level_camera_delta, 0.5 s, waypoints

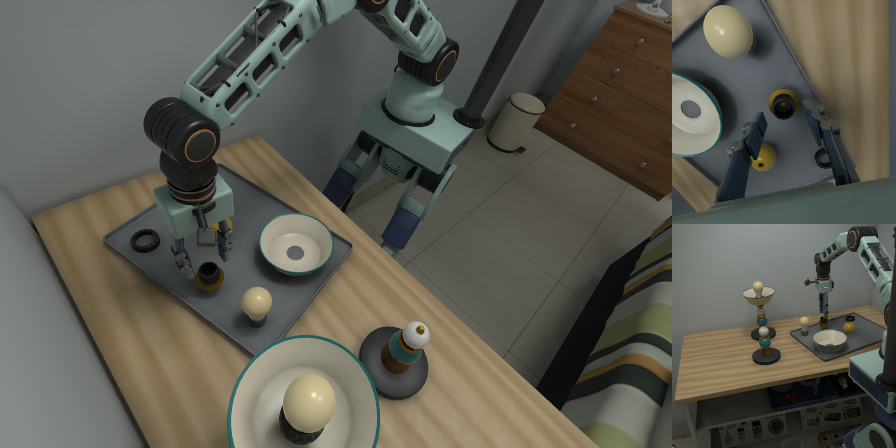R -148 561 364, -1 100 0, -77 -1 -64, 57. Camera 667, 13 75 65, 99 -17 0

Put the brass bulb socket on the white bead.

R501535499500500500500
